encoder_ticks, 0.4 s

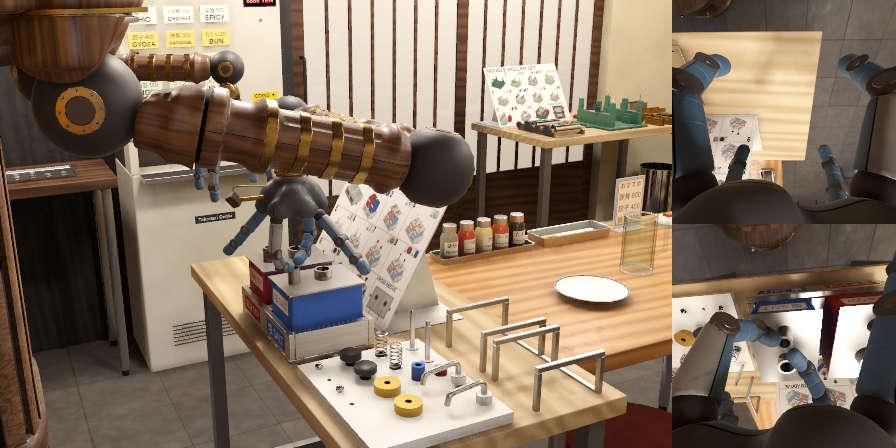R joints 16 77 -94 119 76 -93 63, 461 91 144, 0 0 -100, 77 64 0, 19, tips 0 -19 163, 145 0 159, 0 19 163, -146 0 158. L joints 93 87 -93 116 86 -88 -23, 498 570 194, 1 -1 -100, -70 71 -1, 176, tips 0 98 179, 97 0 179, 0 -98 179, -98 0 179. Torso joints 322. Base. Camera -26 -1191 639, 39 87 -29, 91 -42 -2
2235,2919,984,3403,2916,988,2760,19,0,-19,163,145,0,159,0,19,163,-146,0,158,3111,3038,989,3363,3031,1050,1782,176,0,98,179,97,0,179,0,-98,179,-98,0,179,322,0,0,2048

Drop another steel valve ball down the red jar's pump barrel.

2239,2926,996,3412,2930,979,2757,23,0,-21,163,147,0,157,0,21,163,-146,0,158,3111,3038,989,3363,3031,1050,1782,176,0,98,179,98,0,179,1,-98,179,-98,1,179,322,0,0,2048
